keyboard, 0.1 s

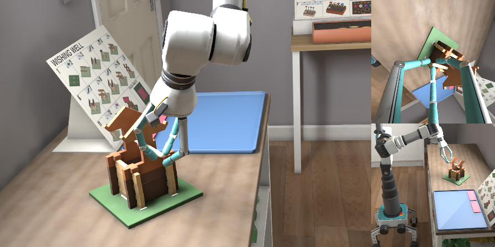R -91 446 920, -25 89 38, -50 -46 74, 17, tips 0 -16 200, 13 7 199, -13 7 199. Base. Camera 1383, -4 38 92, 100 10 0

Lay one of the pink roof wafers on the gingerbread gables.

> d2 s3 x1
